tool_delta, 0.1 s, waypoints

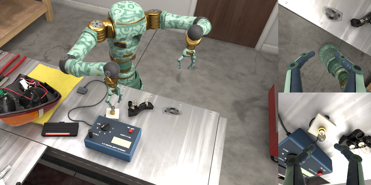R -67 829 717, 6 99 -16, 76 6 64, 33, tips 0 -22 96, 0 21 97. L 247 747 883, -12 97 -19, -99 -14 -9, 33, tips 0 22 97, 0 -22 96. Camera 919, 4 72 69, 100 -5 0

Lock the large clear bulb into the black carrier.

R475550477501484514501t500500500i500502500 L500500500500500500501t500500500i500499500
